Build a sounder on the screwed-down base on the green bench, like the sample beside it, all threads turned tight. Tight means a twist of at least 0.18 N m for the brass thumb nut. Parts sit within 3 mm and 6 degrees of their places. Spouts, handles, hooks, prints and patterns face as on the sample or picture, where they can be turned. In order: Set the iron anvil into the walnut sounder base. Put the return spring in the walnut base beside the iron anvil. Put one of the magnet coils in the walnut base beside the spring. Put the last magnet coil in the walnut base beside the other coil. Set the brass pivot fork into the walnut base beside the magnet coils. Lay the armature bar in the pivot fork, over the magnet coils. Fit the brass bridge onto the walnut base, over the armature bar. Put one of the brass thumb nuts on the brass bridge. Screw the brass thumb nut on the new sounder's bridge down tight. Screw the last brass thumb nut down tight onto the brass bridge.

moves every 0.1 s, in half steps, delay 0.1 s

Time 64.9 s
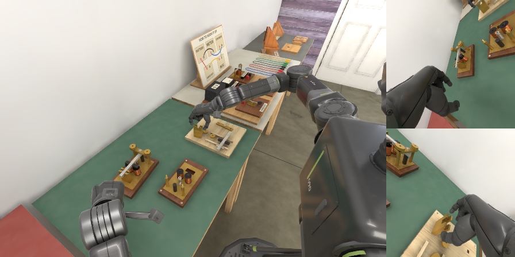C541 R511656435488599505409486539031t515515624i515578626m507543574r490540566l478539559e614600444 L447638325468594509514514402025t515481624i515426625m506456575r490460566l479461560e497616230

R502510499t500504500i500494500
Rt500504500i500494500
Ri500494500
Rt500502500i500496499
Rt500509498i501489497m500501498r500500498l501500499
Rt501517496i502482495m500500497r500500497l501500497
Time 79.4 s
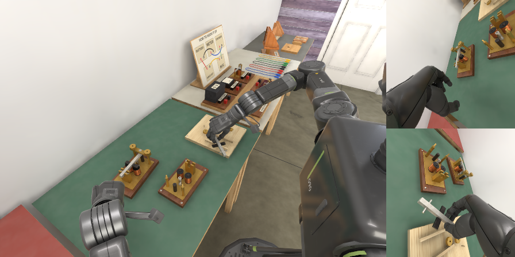C541 R528654409490597522408500461006t515535624i524557625m507557625r490542556l478541551e623595443 L447638325468594509514514402025t515481624i515426625m506456575r490460566l479461560e497616230

R468488459500440500500
R468488459500440500500e455510507
R468490459500440500500
R468488459501440502500
R468490459500438500500
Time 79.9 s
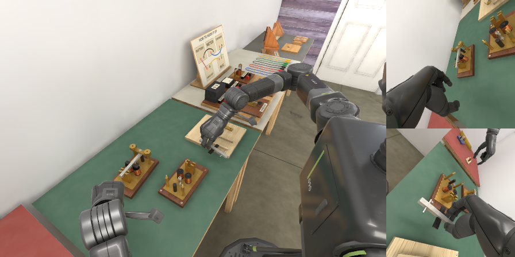C541 R519652398480597514440500420006t515535624i524557625m507557625r490542556l478541551e611599445 L447638325468594509514514402025t515481624i515426625m506456575r490460566l479461560e497616230

R468488459500438500500
R467488460500440500500
R468488462500440500500
R468490462500440500500
R468490459500440500500e413512479
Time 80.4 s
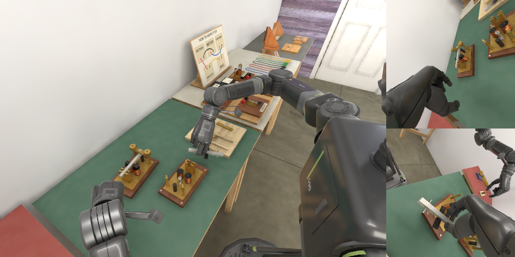C541 R510650388476597502491500400006t515535624i524557625m507557625r490542556l478541551e590605443 L447638325468594509514514402025t515481624i515426625m506456575r490460566l479461560e497616230

R468488459501442502500e408508473
R467488460501442502500e410506468
R467490460500440500500e407506461
R467488460500440500500t503519493m499490495r500501499e409502454
R467490460500440500500e408498447
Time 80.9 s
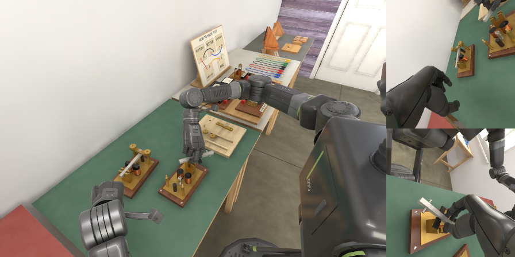C541 R502648378478597490539499408006t515535624i524557625m507557625r490542556l478541551e572606436 L447638324468594509514514402025t515481624i515426625m506456575r490460566l479461560e497616230

R467492460503440500500
R467500460503442500500
R468508462500444500500
R475520471500456500500
R487528483501474502500
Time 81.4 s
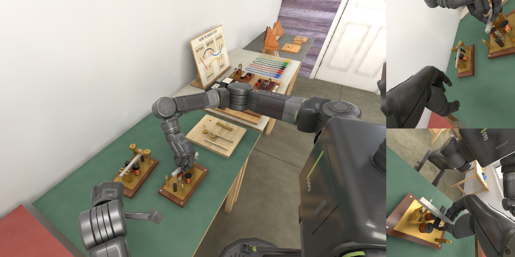C541 R493649367486597480582499442006t516535624i524557625m507557625r490543556l478541551e547606417 L447638324468594509514514402025t515481624i515426625m506456575r490460566l479461560e497616230

R498526494501490502500
R502514499
hold
hold
hold
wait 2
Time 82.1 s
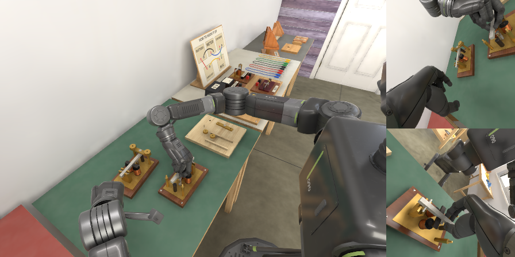C541 R492653366487597480584500446006t516535624i524557625m507557625r490543556l478541551e545608415 L447638324468594509514514402025t515481624i515426625m506456575r490460566l479461560e498616230

R505498504
hold
hold
hold
hold
R502500496502498496500
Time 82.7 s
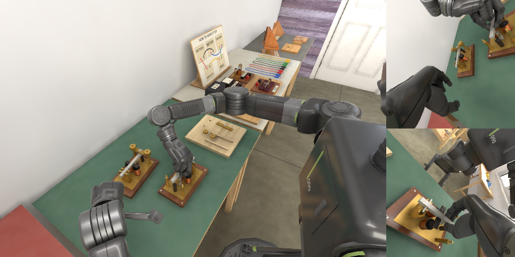C541 R492653367487597480584500446006t516535624i524557625m507557625r490543556l478541551e546608416 L447638324468594509514514402025t515481624i515426625m506456575r490460566l479461560e497616230

R501502494505496494500
R502504496
R502506499502500499500
R503508500
R503508500
